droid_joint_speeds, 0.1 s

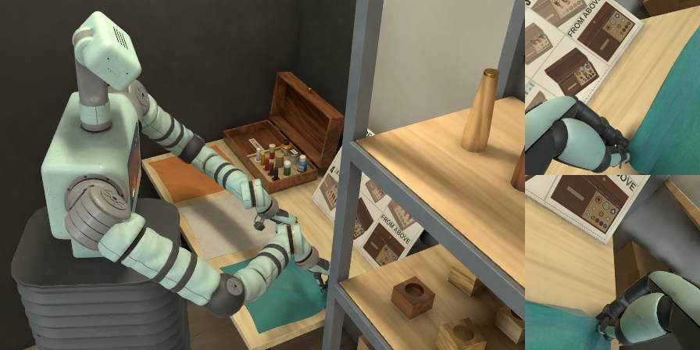R joints 53 21 -63 74 41 -81 99, 551 -55 45, 0 0 -100, 99 -12 0, 0, tips 13 36 104, 18 42 105, 4 34 102. L joints 30 31 -48 102 34 -96 98, 466 139 45, 0 0 -100, -98 -19 0, 0, tips 14 -32 105, 19 -43 106, 4 -36 103. Torso joints 299. Base. Camera 313 -1149 1218, 5 81 -59, 100 -6 0

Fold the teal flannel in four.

[-0.06, 0.13, 0.05, 0.31, 0.07, -0.19, 0.04, 1.00, 0.000, 0.000, 0.000, 0.000, 0.000, 0.000, 0.000, 0.000, 0.000, -0.06, -0.02, 0.05, 0.19, 0.05, -0.23, 0.07, 1.00, 0.000, 0.000, 0.000, 0.000, 0.000, 0.000, 0.000, 0.000, 0.000, 0.000, 0.000, 0.000, 0.00]
